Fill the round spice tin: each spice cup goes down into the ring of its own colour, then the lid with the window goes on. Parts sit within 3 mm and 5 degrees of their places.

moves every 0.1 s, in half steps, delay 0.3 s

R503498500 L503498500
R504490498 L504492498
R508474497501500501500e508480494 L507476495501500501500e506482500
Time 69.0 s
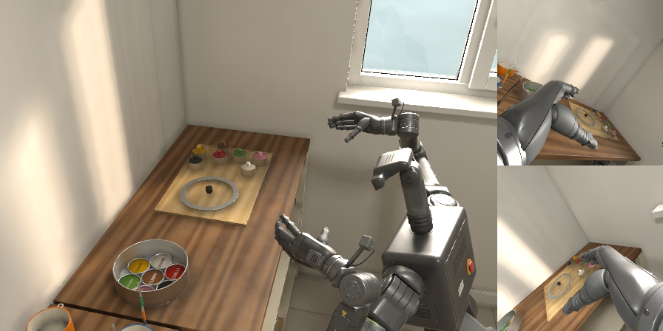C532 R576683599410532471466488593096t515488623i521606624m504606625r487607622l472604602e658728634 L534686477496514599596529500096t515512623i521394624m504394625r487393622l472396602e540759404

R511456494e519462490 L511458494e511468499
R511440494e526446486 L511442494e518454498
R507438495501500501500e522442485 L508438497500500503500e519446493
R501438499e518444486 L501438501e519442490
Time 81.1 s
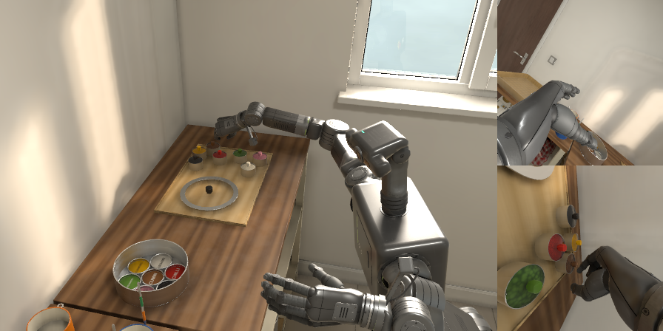C532 R474729669486574566402500480014t515526625i515566626m506544575r490540566l478539559e577701623 L520658408438514577577529557096t515512623i521394624m504394625r487393622l472396602e577733357

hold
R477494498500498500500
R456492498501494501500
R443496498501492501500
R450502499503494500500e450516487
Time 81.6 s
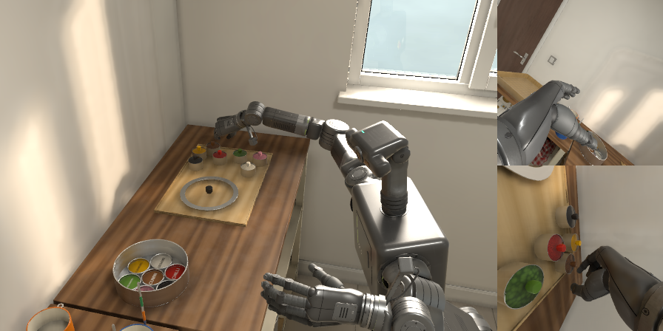C532 R473729669486574566402500480014t515526625i515566626m506544575r490540566l478539559e577701623 L520658408438514577577529557096t515512623i521394624m504394625r487393622l472396602e577733357

R469502499e468508491
Re487500497
hold
hold
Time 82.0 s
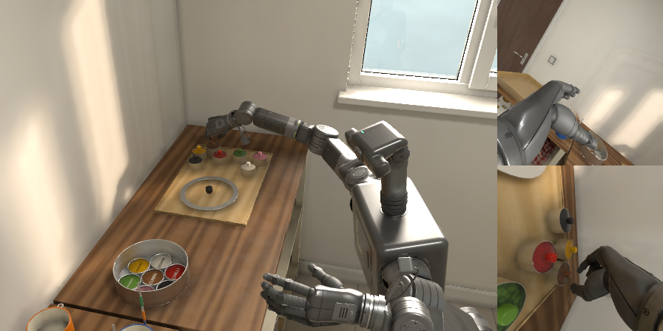C532 R463729669484574566403500475014t515526625i515566626m506544575r490540566l478539559e567705621 L520658408438514577577529557096t515512623i521394624m504394625r487393622l472396602e577733357

hold
R499512501
R496524504499498501500t500505500i500496500
R497532503t500507500i500494500
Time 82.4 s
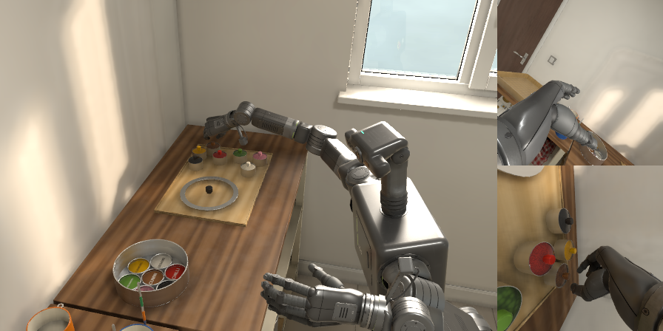C532 R463729669483573566403500475014t515526625i515566626m506544575r490540566l478539559e566705620 L520658408438514577577529557096t515512623i521394624m504394625r487393622l472396602e577733357

R500524503i500494500
R501514499t500506500i501493500
Rt500500499i501494500
Rt500503499i500496499
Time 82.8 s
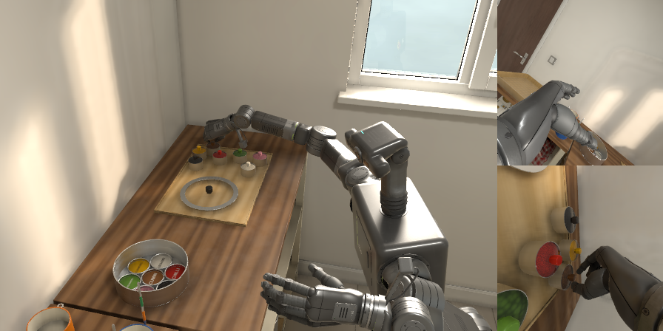C532 R462733669482574565403500475009t515530625i515564626m506544575r490540566l478539559e565706620 L520658408438514577577529557096t515512623i521394624m504394625r487393622l472396602e577733357

Rt501508497i501493497m500500498r500500498l500500499
Rt502514496i502490495m500500497r500500497l501500497
R500494500i502489496
R501474499m500500497r500500497
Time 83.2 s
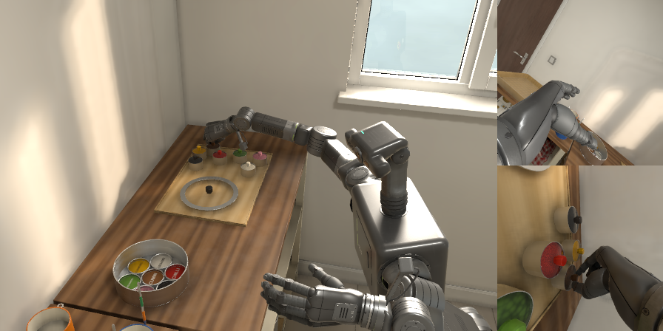C532 R462735669482574565403499474005t515532625i516559626m506544575r490540566l478539559e566706620 L520658408438514577577529557096t515512623i521394624m504394625r487393622l472396602e577733357

R500450497m500500497r500500497l501501498
R499420486m500500497l501501498
R495406469500498500500m500500497r500500497l500500498
R491420438500490500500m500500497l500500498
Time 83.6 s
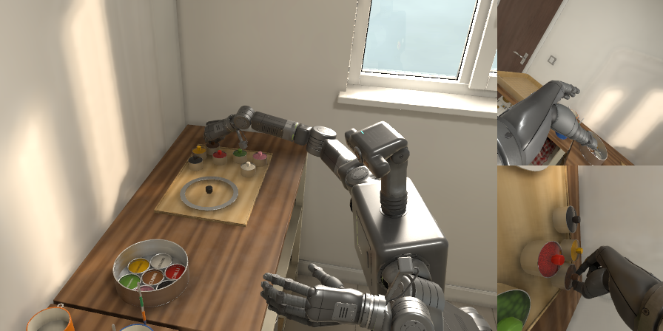C532 R462732670482574565403500475003t515534624i516559625m506544571r490540563l479539556e566706620 L520658408438514577577529557096t515512623i521394624m504394625r487393622l472396602e577733357

R486446410501482499500m500500497r500500497l500500498
R485476390501478499500
R482488385500478500500m500500497r500501498l500501498
R482498382500478500500
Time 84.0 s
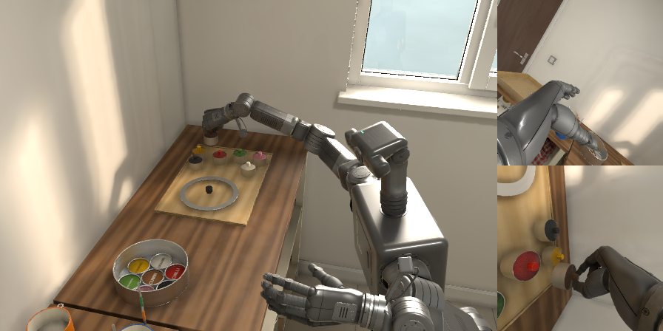C532 R461718662480574564404499471003t515534624i516559625m506544567r490540560l479540554e563704620 L520658408438514577577529557096t515512623i521394624m504394625r487393622l472396602e577733357

R480498381500476500500
R483498381500476500500m500501498r499501499l500501499e496496499
R482496382499478501500e487496497
R482496382497478500500e477500493
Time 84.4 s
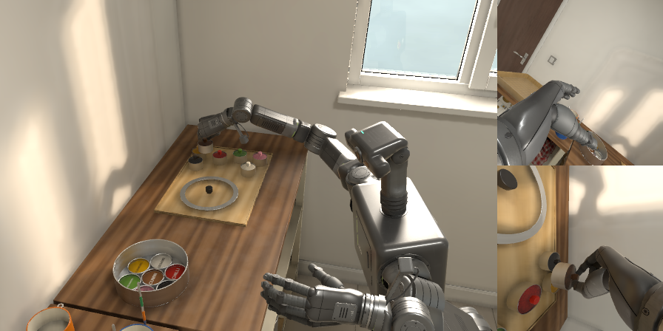C532 R457716640471573561410500457003t515534624i516559625m506544564r491541557l479541552e565704620 L520658408438514577577529557096t515512623i521394624m504394625r487393622l472396602e577733357

R482498382499478499500r500502499e470510489
R482498382500476500500
R480500384500478500500
R480498384500478500500
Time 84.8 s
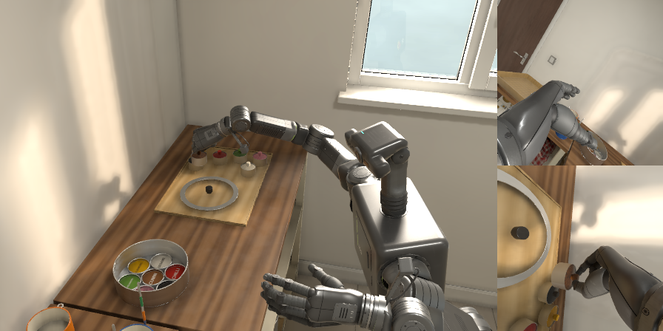C532 R454716620463573557416500445004t515534624i516559625m507545563r490542557l478542551e562704620 L520658408438514577577529557096t515512623i521394624m504394625r487393622l472396602e577733357

R480496384500478500500
R480496384499478501500
R482496385497478500500
R483498383499476499500
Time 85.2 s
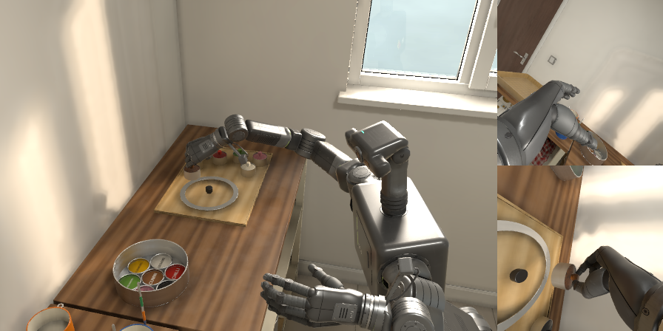C532 R449716594454573550427500432004t515534624i516559625m507545563r490543556l478542551e555706616 L520658408438514577577529557096t515512623i521394624m504394625r487393622l472396602e577733357

R483498383500476500500e446504465
R480498384500478500500e444502461
R480496384499478501500e442502457
R482496385500478500500e442504451
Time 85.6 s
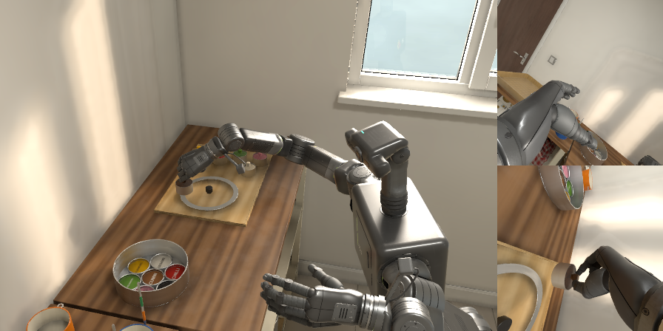C532 R445716571447574542438500422004t515534624i516559625m507545563r490543556l478542551e545708611 L520658407438514577577529557096t515512623i521394624m504394625r487393622l472396602e577733357

R482498385500476500500e443506447
R482496385500478500500e444500445
R482498385499478501500
R482496385499478501500
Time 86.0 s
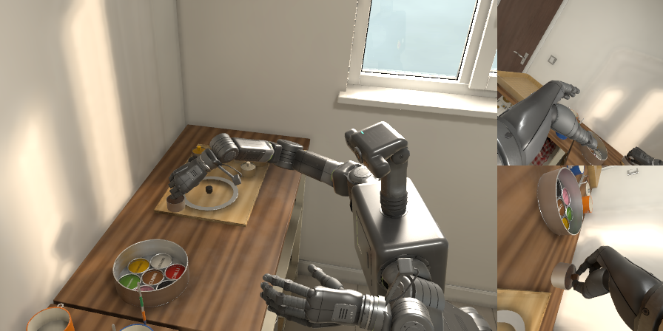C532 R441716548442574534450500413004t515534624i516559625m507545563r490543556l478542551e534709602 L520658407438514577577529557096t515512623i521394624m504394625r487393622l472396602e577733357

R482496385499476501500
R482498385500478500500
R481500386500480500500
R481506386499482501500
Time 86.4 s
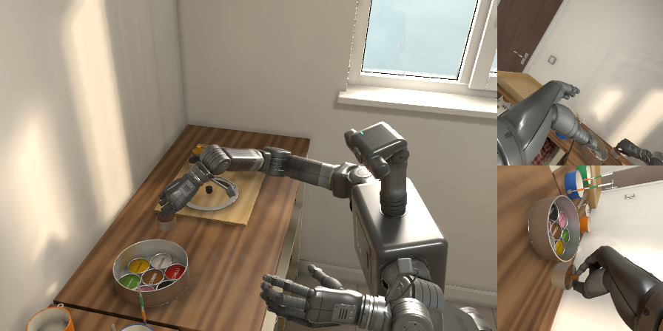C532 R437716525437574524463500407004t515534624i516559625m507545563r490543556l478542551e523709591 L520658407438514577577529557096t515512623i521394624m504394625r487393622l472396602e577733356

R482510393499486501500
R488512414
R492508440499496501500
R497504470
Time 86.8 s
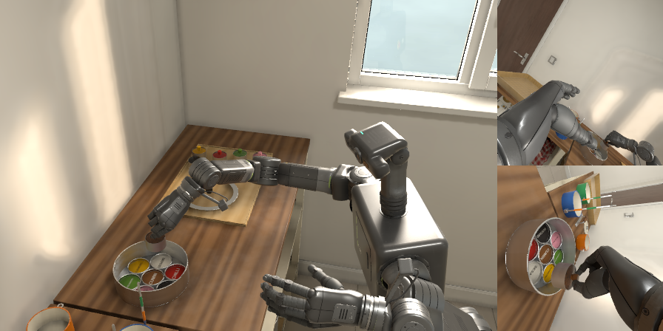C532 R433717503434574516476500403004t515534624i516559625m507545563r490543556l478542551e514709576 L520658407438514577577529557096t515512623i521394624m504394625r487393622l472396602e577733356

R501500490
R501498501500500500500
hold
hold
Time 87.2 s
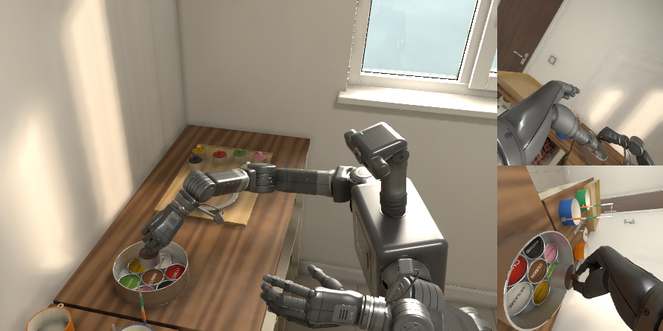C532 R431719491434574514479499402004t515534624i516559625m507545563r490543556l478542551e510710566 L520659407438514577577529557096t515512623i521394624m504394625r487393622l472396602e577733356

R503518503
R503540503
R503562505
R502564504e511530512
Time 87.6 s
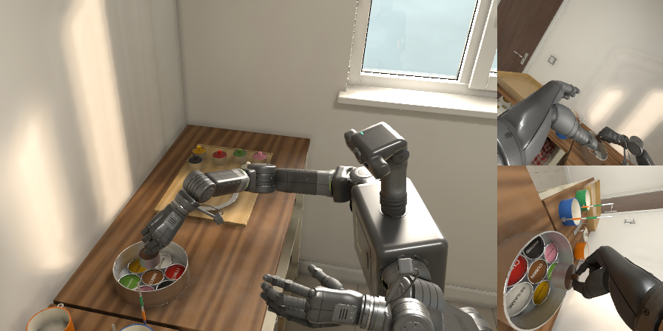C532 R431719491434574514479500402004t515534624i516559625m507545563r490543556l478542551e510709566 L520658407438514577577529557096t515512623i521394624m504394625r487393622l472396602e577733356

R502554504t503512497
R502534504
R503522503
R503516503
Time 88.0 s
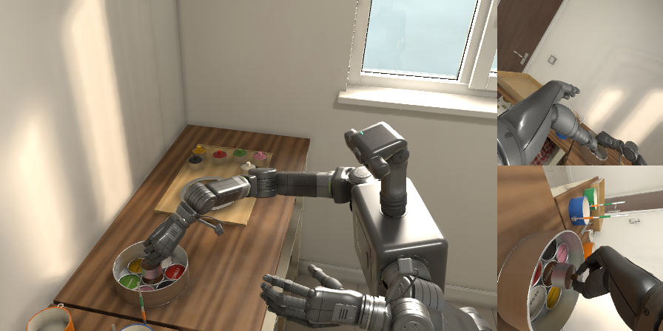C532 R431730492434574514479500402004t515534624i516559625m507545563r490543556l478542551e511715567 L520658407438514577577529557096t515512623i521394624m504394625r487393622l472396602e577733356

R501510501
hold
hold
hold
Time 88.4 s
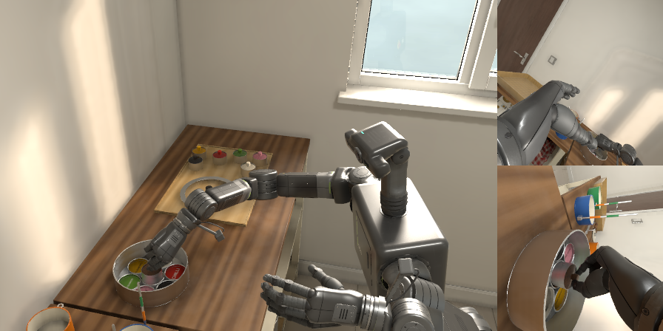C532 R431734492434574514479499402004t517533625i516559625m507545563r490543556l478542551e512717568 L520658407438514577577529557096t515512623i521394624m504394625r487393622l472396602e577733357

R502498504
Rt501506498i501494498
R502500504t500499500i500499500
Ri500501500
R501500501t500498500i500501500
R501498501t501498500i500502500
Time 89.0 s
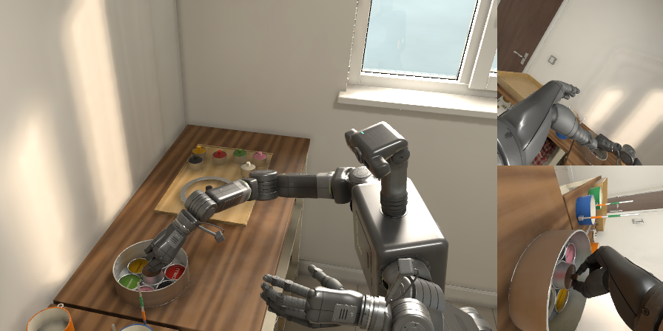C532 R431735492434574514479500402004t516534625i516559626m507545563r490543556l478542551e512718568 L520659407438514577577529557096t515512623i521394624m504394625r487393622l472396602e577733357

R501494501t501497500i500503500
R501480501t500496500i499505500m500499504r500498503l500499503
R501456501t499497500i499503500r500497504
R505434507t499497500i499503500m500499508r500498507l501498506
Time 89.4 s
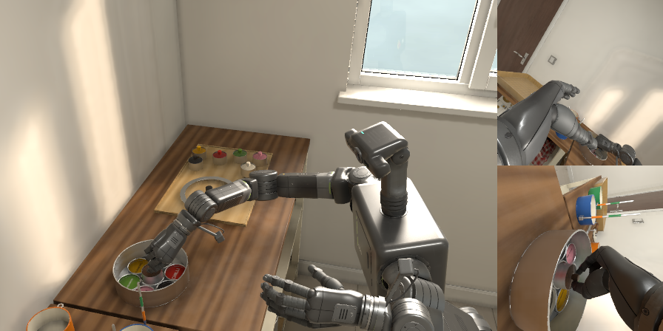C532 R431736492434574514479500402007t516531625i516561626m507545563r490543556l478542551e513718568 L520659407438514577577529557096t515512623i521394624m504394625r487393622l472396602e577733357

R511420518500504500500m500500505r500500504
R522430541500510500500m500500504r500500503l500500503
R538458571500518500500m500500502r500500502l500500502
R551484596500524500500m500500502r500500502l500500502
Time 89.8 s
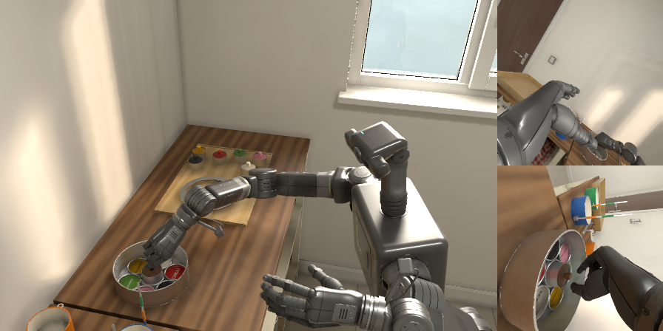C532 R431729492434574514479499402012t516528625i515566626m507544567r490540560l478540554e512715568 L520658407438514577577529557096t515512623i521394624m504394625r487393622l472396602e577733357

R557496610500528500500m500500502r500500502l501499502
R559498611499528499500m500500502r500500502
R559500611499528499500m499500502e556498585
R557500610499528499500
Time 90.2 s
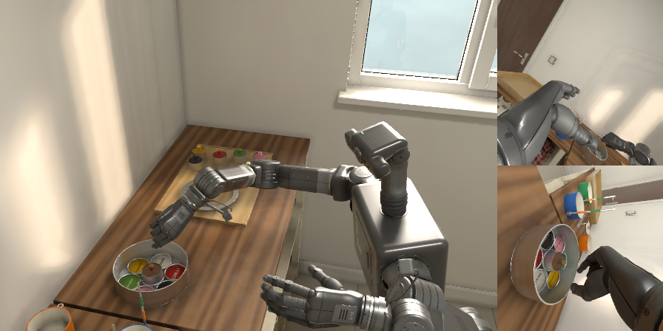C532 R436720501435574519471500404014t516527625i515567626m507544571r490541564l478540558e515712577 L520659407438514577577529557096t515512623i521394624m504394625r487393622l472396602e577733357

R557500610501528499500
R557500607500526497500m500500501
R557500610500526497500
R557500610499528499500
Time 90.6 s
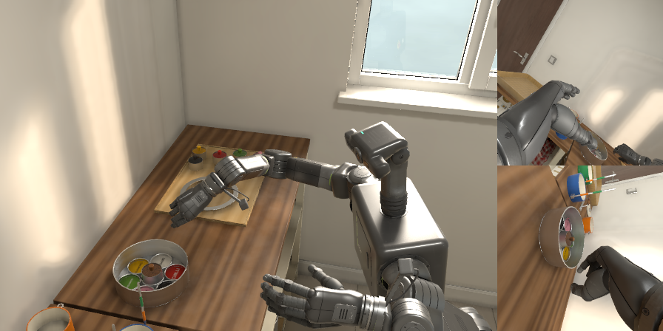C532 R448720526441574532452499412014t516527625i515567626m506543574r490541566l479539559e526712594 L520659407438514577577529557096t515512623i521394624m504394625r487393622l472396602e577733357

R559498611500528500500
R556498609500528500500
R556500609500528497500
R556500609500528497500
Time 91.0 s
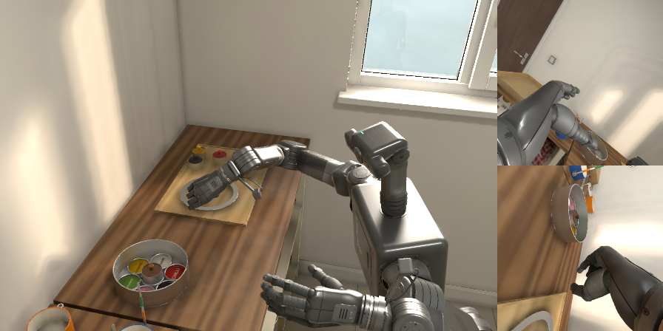C532 R459721547448575541437499422014t516527625i515567626m506543574r490541566l479539559e540711607 L520658407438514577577529557096t515512623i521394624m504394625r487393622l472396602e577733357

R557498610500528497500
R557498610500526500500
R556500609499526499500
R555500610499528499500
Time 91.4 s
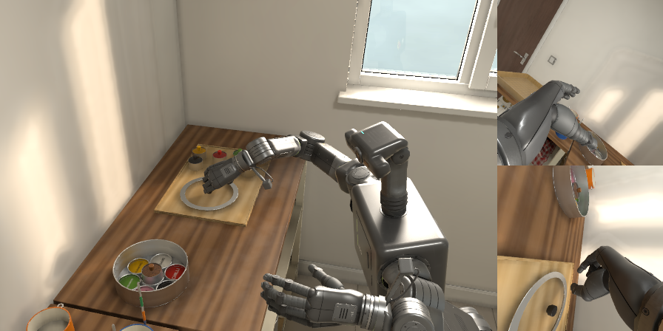C532 R470721569457575550424499436014t516527625i515567626m506543574r490541566l479539559e557707617 L520658407438514577577529557096t515512623i521394624m504394625r487393622l472396602e577733357

R556500609500528497500
R556498609501528499500
R554500607500526500500e592462496
R553498609500528500500
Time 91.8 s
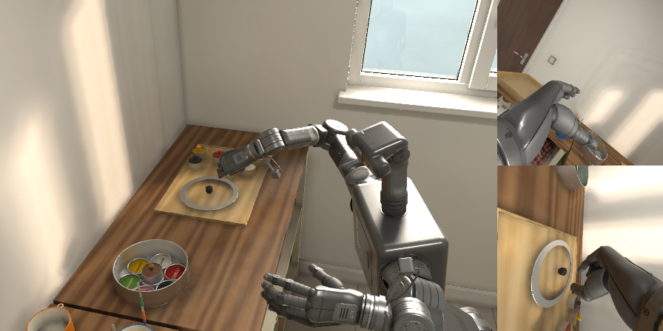C532 R481721591467576556413499450014t516527625i515567626m506543574r490541566l479539559e578700623 L520658407438514577577529557096t515512623i521394624m504394625r487393622l472396602e577733357

R555500610499528499500
R555502610499526499500
R553504609499526499500
R553512606501524499500
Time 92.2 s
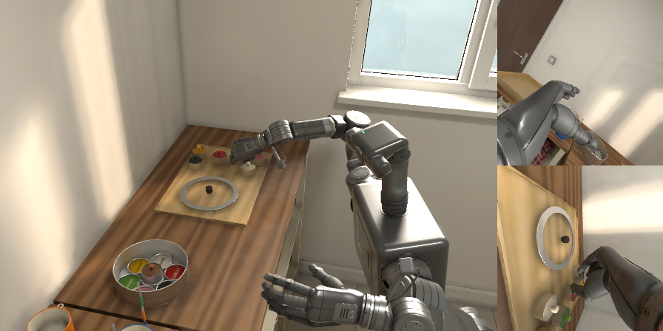C532 R491721609476576561406499465014t516527625i515567626m506543574r490541566l479539559e596692623 L520658407438514577577529557096t515512623i521394624m504394625r487393622l472396602e577733357

R551524605501520499500e547484483
R545530591500514500500e540492485
R534530567500508500500e528498490
R521522540
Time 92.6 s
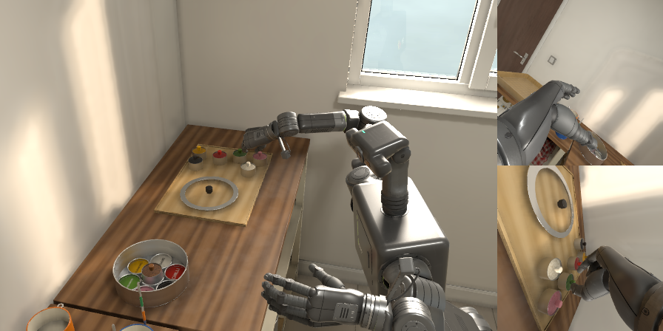C532 R502722631488577563402499482014t516527625i515567626m506543574r490541566l479539559e609686620 L520658408438514577577529557096t515512623i521394624m504394625r487393622l472396602e577733357

R509512516
hold
hold
R497498497
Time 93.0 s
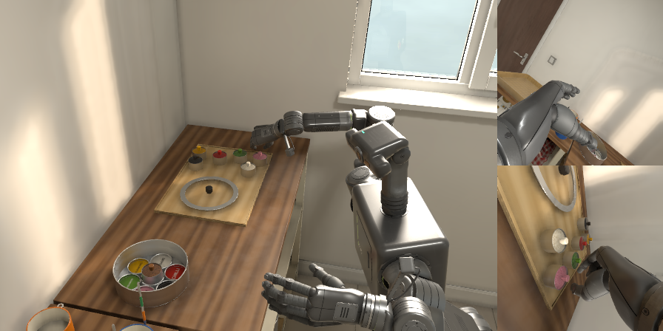C532 R511728648494577564400500490014t516527625i515567626m506543574r490541566l479539559e615685618 L520658408438514577577529557096t515512623i521394624m504394625r487393622l472396602e577733357

hold
hold
hold
R496500499
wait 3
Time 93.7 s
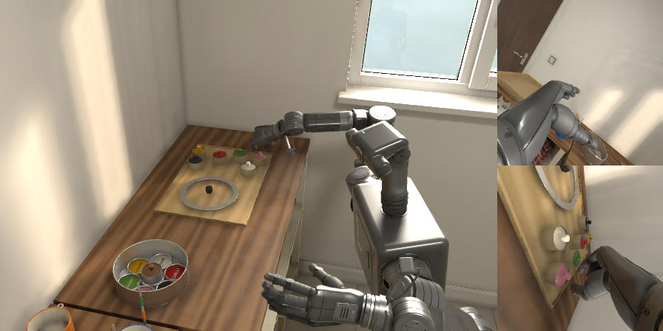C532 R511729648494576564400500490014t516527625i515567626m506543574r490541566l479539559e615685617 L520658408438514577577529557096t515512623i521394624m504394625r487393622l472396602e577733357

R499512501
R498526506t499504500i500495500
R498532506t500506500i501493500
R497526503t500506500i501493500
